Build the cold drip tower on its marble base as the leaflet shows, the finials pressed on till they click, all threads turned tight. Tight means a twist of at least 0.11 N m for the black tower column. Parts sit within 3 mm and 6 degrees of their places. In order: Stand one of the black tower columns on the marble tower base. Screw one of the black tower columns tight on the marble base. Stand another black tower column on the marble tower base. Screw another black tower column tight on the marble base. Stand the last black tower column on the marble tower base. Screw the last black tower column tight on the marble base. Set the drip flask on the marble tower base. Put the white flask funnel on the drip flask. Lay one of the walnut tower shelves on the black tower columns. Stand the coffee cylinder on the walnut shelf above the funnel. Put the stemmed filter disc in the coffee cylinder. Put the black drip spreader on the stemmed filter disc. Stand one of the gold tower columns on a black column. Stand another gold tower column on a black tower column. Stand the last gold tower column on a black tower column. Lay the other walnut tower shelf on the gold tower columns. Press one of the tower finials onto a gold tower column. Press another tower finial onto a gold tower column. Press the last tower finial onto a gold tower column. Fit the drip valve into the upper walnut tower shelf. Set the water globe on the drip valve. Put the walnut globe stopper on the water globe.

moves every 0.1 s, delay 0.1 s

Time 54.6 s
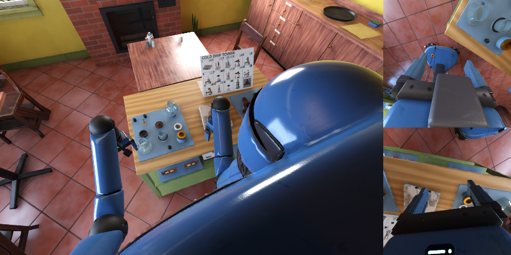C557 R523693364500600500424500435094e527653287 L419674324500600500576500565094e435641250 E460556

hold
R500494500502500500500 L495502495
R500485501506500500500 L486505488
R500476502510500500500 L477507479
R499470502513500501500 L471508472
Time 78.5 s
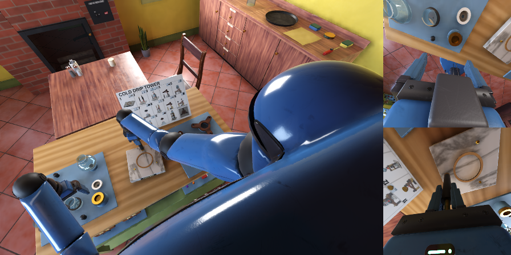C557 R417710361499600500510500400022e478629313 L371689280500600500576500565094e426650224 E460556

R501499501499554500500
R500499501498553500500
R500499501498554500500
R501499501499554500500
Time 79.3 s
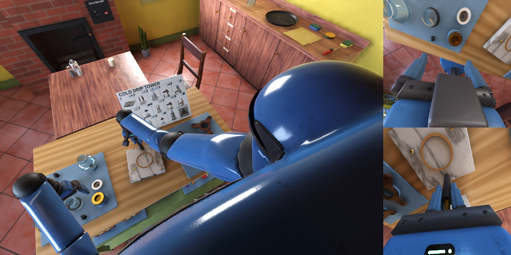C557 R418710361500600499400500510022e478629314 L371689280500600500576500565094e426650224 E460556

R501499501499554500500
R501499501499554500500
R501499501499554500500
R501499501499554500500
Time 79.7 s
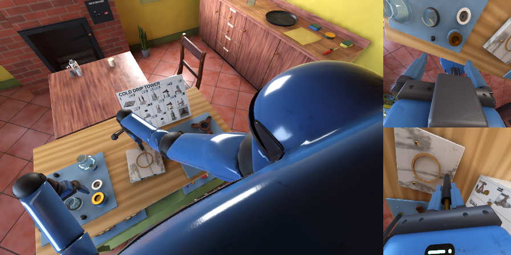C557 R417710361499600499441500580022e478629313 L371689280500600500576500565094e426650224 E460556

R501499501499554500500
R501499501498554500500
R501499501498553500500
R501499501498539500500
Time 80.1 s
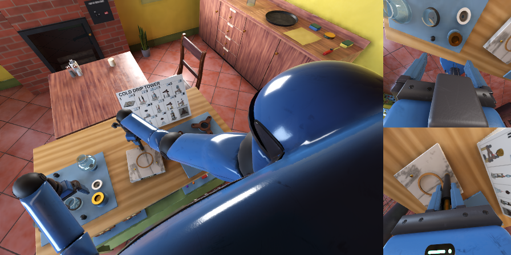C557 R417710361499600500509500600022e478629313 L371689280500600500576500565094e426650224 E460556

R501499500499517500500
R501499500499504500500
hold
R501499500499500500511
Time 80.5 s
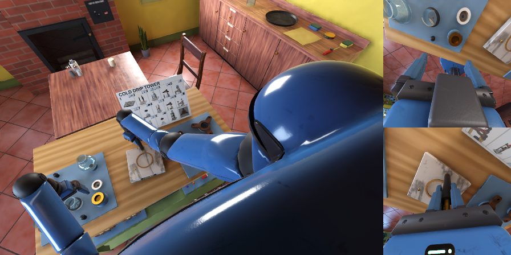C557 R417710361499600500544501590022e478629313 L371689280500600500576500565094e426650224 E460556

hold
hold
R501499500
hold
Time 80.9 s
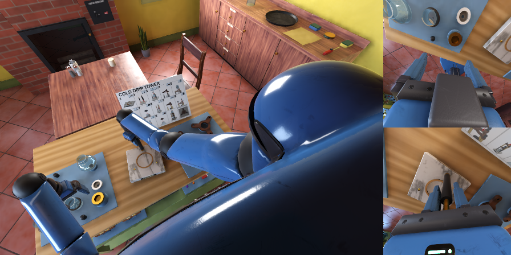C557 R417710361499600499544501590033e478629313 L371689280500600500576500565094e426650224 E460556

R500499500500485500500
R500499500500463500500
R500500500500450500500
R500500500500447500500
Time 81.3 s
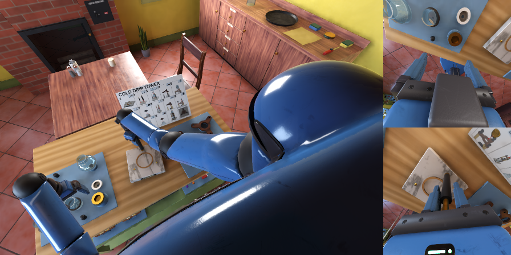C557 R418710361499600499508501600033e478629314 L371689280500600500576500565094e426650224 E460556

R500499500501446500500
R500499500501446501500
R500500499500446500500
R501500500500446500500
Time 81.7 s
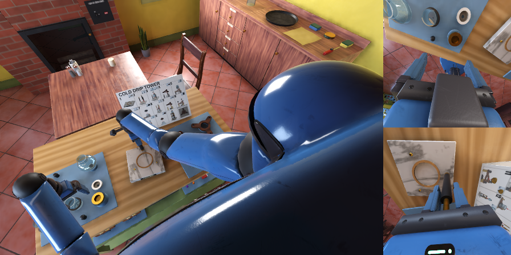C557 R417710361500600499432500573033e478629314 L371689280500600500576500565094e426650224 E460556

R500499500501446500500
R500499500501446500500
R500500500500446500500
R501500500500446500500
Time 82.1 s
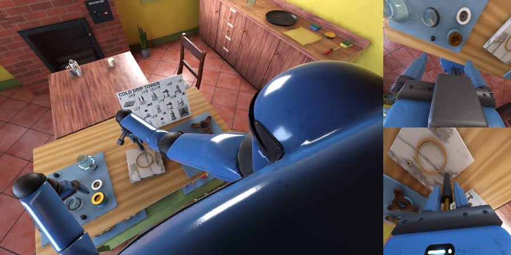C557 R417710361500600500400500498033e478629313 L371689280500600500576500565094e426650224 E460556

R500500500501446500500
R500500500501447500500
R500499500500447500500
R500499500500446500500
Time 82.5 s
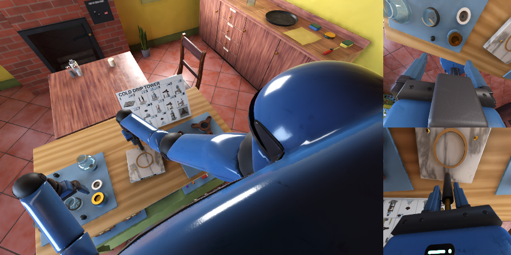C557 R417710361499600501426500432033e478630313 L371689280500600500576500565094e426650224 E460556

R500500500501446500500
R500500500501446500500
R500500499501446500500
R500499500500446500500
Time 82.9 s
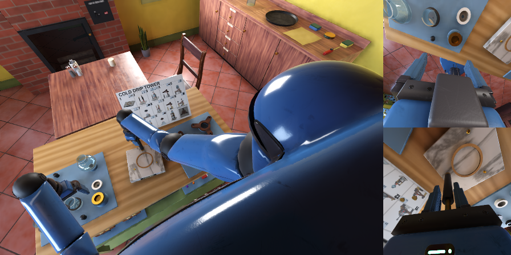C557 R417710361499600501501501400033e479630313 L371689280500600500576500565094e426650224 E460556

R500500499500446500500
R500499500501446501500
R500500500501446500500
R500500500501446500500
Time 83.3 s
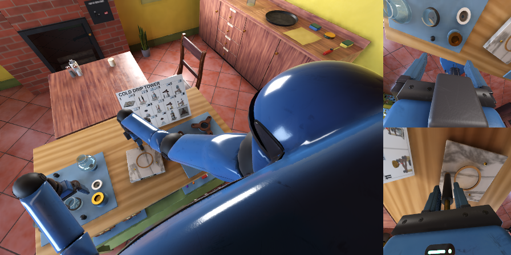C557 R417710361498600500581502442033e479630313 L371689280500600500576500565094e426650224 E460556

R500499500501446500500
R501500499501447500500
R500500499500446500500
R500500500500446500500
